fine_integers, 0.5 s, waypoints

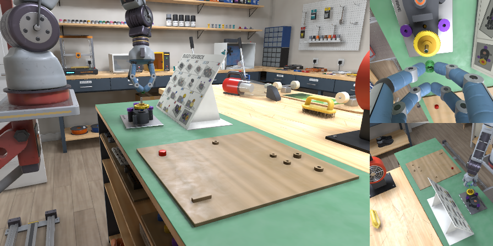R 551 61 148, -4 -21 -98, 98 -19 0, 10, tips 18 -15 146, 18 11 146, -18 5 147, -18 -8 146. Base. Camera 287 -894 289, 40 88 -27, 91 -41 0
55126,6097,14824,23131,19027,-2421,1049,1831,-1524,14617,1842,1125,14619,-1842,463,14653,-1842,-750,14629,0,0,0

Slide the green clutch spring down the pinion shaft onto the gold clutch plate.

54731,7613,13561,23223,19097,-2351,0,1830,-1079,14448,1842,531,14413,-1842,-239,14329,-1842,-90,14372,0,-5,0
